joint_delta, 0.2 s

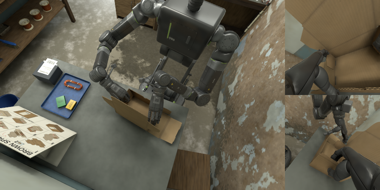R joints 44 37 -39 91 94 -75 -58, 465 -122 54, 2 24 -97, 2 97 24, 17, tips 15 31 123, 23 63 124, 6 64 124, -10 41 61, -21 39 58. L joints 36 10 -50 116 -11 -113 63, 449 61 64, 12 4 -99, -93 -35 -12, 96, tips 15 34 109, 21 -127 109, 3 -126 111, -12 -128 108, -29 -120 89. Torso joints 274. Base. Camera 724 132 900, -37 -19 -91, -53 85 4

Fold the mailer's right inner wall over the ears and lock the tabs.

R496500505496512497499483t504529487i499487495m499488495r500501498l501500497 L499499504497507499499500t500500500i500500500m501503502r500500500l499498497 B500500500
